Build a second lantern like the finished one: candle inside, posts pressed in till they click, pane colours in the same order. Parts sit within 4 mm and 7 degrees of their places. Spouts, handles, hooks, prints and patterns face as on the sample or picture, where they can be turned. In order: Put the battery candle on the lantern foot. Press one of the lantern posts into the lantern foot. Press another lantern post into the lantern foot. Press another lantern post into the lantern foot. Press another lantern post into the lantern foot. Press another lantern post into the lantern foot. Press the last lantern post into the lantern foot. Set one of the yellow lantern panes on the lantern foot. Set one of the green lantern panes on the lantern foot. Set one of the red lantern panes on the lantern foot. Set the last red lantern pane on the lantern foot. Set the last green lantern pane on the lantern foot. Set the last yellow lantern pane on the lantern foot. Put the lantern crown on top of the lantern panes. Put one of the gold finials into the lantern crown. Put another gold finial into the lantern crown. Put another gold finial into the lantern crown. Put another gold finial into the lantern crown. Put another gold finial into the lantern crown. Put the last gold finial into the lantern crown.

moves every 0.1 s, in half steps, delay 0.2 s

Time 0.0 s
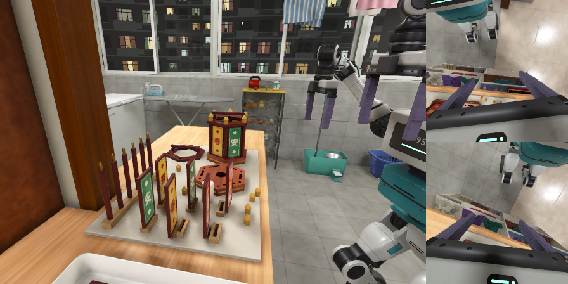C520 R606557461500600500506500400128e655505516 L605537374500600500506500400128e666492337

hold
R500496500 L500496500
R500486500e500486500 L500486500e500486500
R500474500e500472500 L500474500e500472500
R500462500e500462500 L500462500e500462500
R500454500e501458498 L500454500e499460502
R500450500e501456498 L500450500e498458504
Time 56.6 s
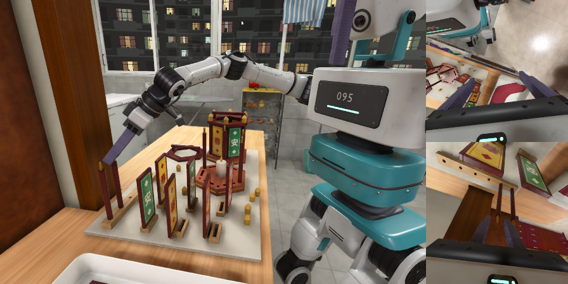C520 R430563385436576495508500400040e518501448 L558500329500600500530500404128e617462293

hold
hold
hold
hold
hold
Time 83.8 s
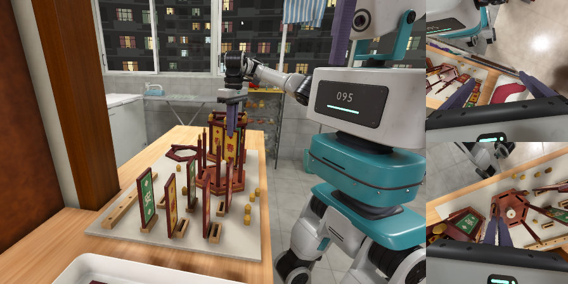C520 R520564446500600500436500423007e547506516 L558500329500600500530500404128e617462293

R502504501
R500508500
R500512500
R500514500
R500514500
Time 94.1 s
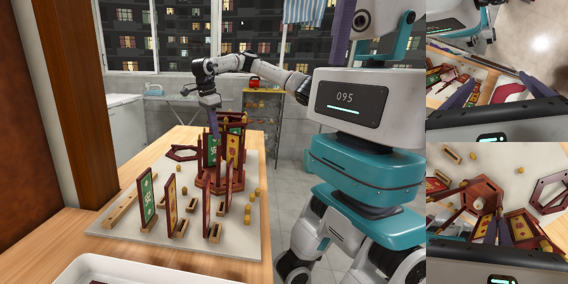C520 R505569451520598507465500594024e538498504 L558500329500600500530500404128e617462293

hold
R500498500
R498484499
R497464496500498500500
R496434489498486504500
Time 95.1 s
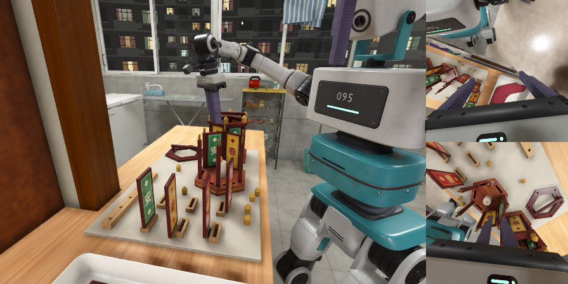C520 R505549441513599507444501583024e537489498 L558500329500600500530500404128e617462293

R517500396493464505500e475478438
R518512395493464505500e474486437
R518520395493464505500e474490433
R519524395493464505500e476496432
R517532401493464505500e477502435
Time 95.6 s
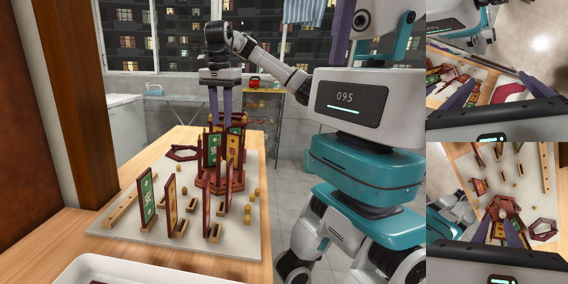C520 R509549413506600506418502558038e531483480 L558500329500600500530500404128e617462293

R515538409491466504500e480508438
R512544428491470504500
R507546452494476504500
R504538475496484503500
R502528492
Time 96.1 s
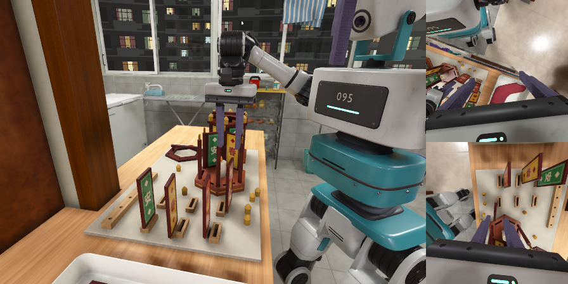C520 R513559391501600501405500531038e525485464 L558500329500600500530500404128e617462293

R500514500497498501500
R499504502
hold
hold
hold
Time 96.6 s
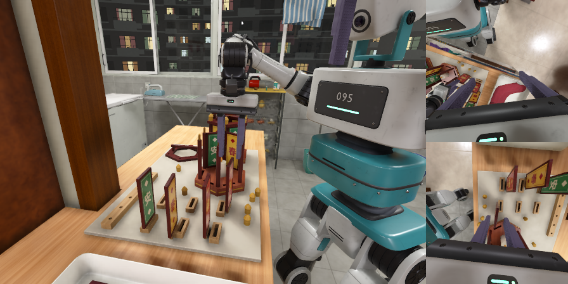C520 R514563390500600500404500528038e524487464 L558500329500600500530500404128e617462293

R500512500
R502524501
R503538499
R503542499
R502534501
R500522500
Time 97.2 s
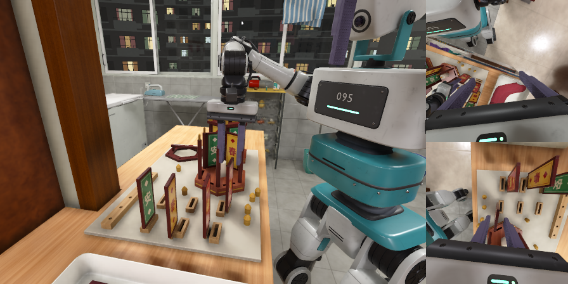C520 R514569390500600500404500528038e523489464 L558500329500600500530500404128e617462293

R500510500
hold
hold
R500500500500500500462
hold
hold
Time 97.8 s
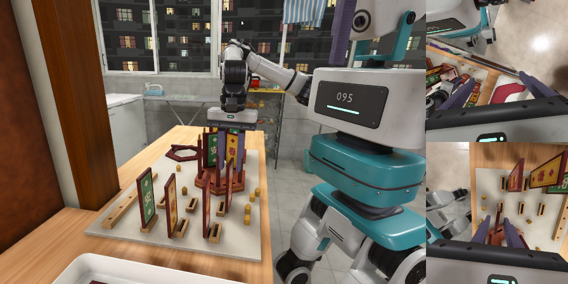C520 R514573390500600500404500528038e522491464 L558500329500600500530500404128e617462293

hold
hold
hold
R500496500
R500486500
R502472501
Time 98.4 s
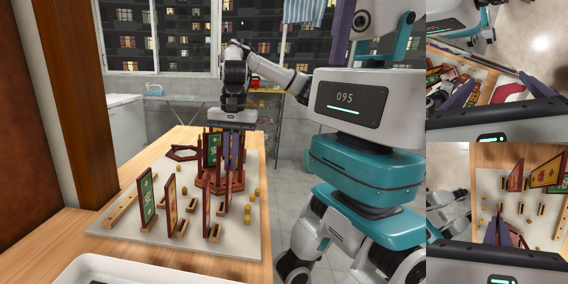C520 R514573390500600500404500528007e522491464 L558500329500600500530500404128e617462293

R512460506500498500500
R529456514
R554462525500496500500e520470526
R577474539502494501500e524470537
R583482553501494498500e524480550
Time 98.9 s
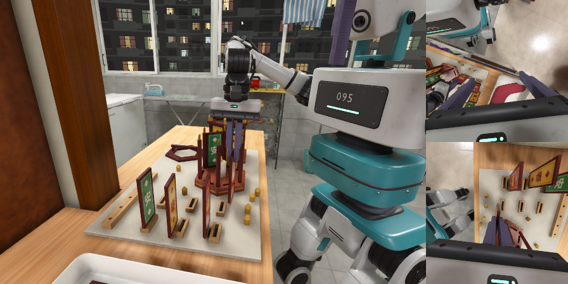C520 R518564392500600500404500527007e526486468 L558500329500600500530500404128e617462293

R573486564501494498500
R549488581501494498500
R522490594501494498500
R498492597501494498500
R485498591503494499500
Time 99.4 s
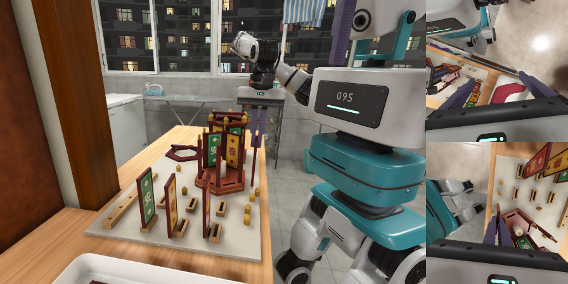C520 R536559410499600500402499521007e533485488 L558500329500600500530500404128e617462293

R483510572503496499500
R487522552503496499500e522528545
R493524528
R495518509
R499512502
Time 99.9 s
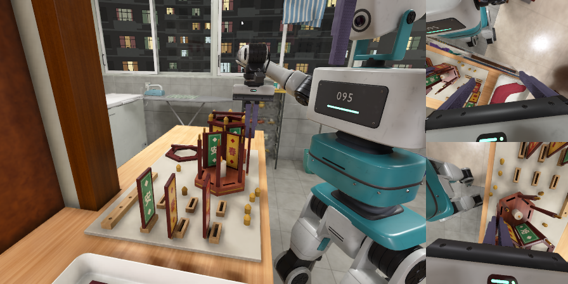C520 R533562429500600500401500516007e540494504 L558500329500600500530500404128e617462293

R500506500
hold
hold
R488502501
R477504502
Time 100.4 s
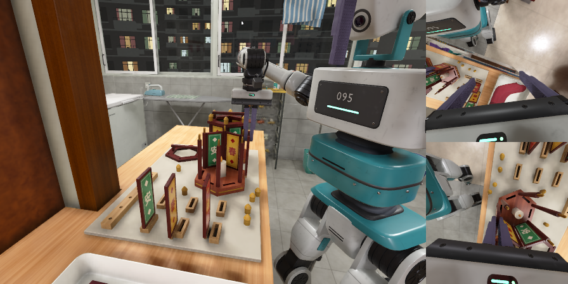C520 R533564429500600500401500516007e539495504 L558500329500600500530500404128e617462293

R476504503
R480504503
R488504501
R496504500
R500508500
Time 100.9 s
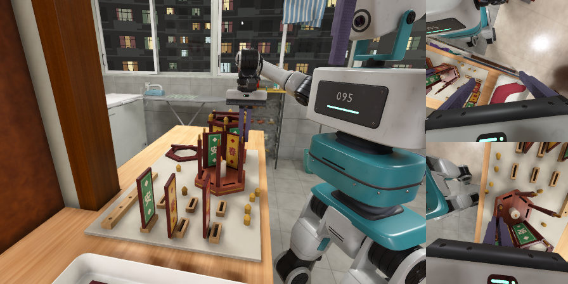C520 R528565430500600500401500517007e539496504 L558500329500600500530500404128e617462293

R503512499
R501514498
R500514500
R500514500
R500512500
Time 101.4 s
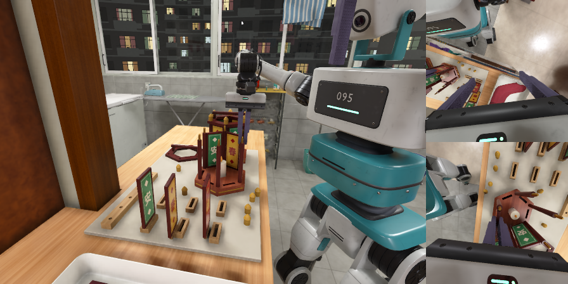C520 R528568430500600501401500517007e538497504 L558500329500600500530500404128e617462293

hold
hold
R500502500500500500517
hold
hold
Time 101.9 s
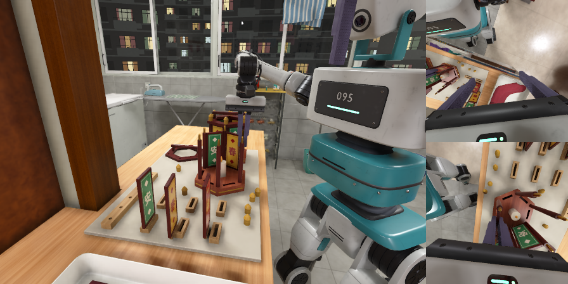C520 R528569430500600500401500517007e538498504 L558500329500600500530500404128e617462293

hold
R500498500
R500486500
R498468499
R494442490
